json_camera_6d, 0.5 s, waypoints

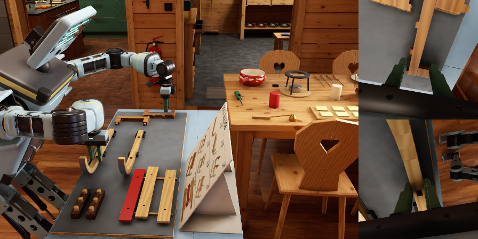R -336 158 1439, 1 90 44, -100 -2 6, 22. L -65 -61 1817, 0 91 42, 7 -42 91, 44. Base. Camera 777, -1 -91 -42
{"right": {"position": [-0.336, 0.158, 1.439], "rotation": [-0.065, 0.439, -0.896, -0.998, -0.016, 0.065], "gripper": 0.022}, "left": {"position": [-0.065, -0.061, 1.817], "rotation": [-0.998, -0.024, 0.061, 0.065, -0.416, 0.907], "gripper": 0.044}, "base": [0.000, 0.000, 0.000]}

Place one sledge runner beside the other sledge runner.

{"right": {"position": [-0.336, 0.161, 1.441], "rotation": [-0.065, 0.440, -0.896, -0.998, -0.015, 0.065], "gripper": 0.000}, "left": {"position": [-0.063, -0.052, 1.817], "rotation": [-0.998, -0.012, 0.057, 0.057, -0.416, 0.908], "gripper": 0.041}, "base": [0.000, 0.000, 0.000]}
